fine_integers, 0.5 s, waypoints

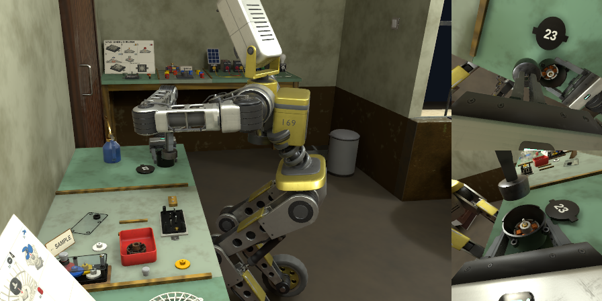R 428 -64 20, -44 83 -34, 88 47 0, 72. L 385 -2 101, 0 0 -100, 65 -76 0, 11. Base. Camera -141 1351 627, 20 -91 -35, -97 -23 2
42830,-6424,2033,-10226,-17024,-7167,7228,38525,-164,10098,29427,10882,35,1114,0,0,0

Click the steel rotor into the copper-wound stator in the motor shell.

42851,-6418,1839,-10245,-17046,-7170,5900,42429,-6017,10428,29474,11006,21,0,-52,-5,2
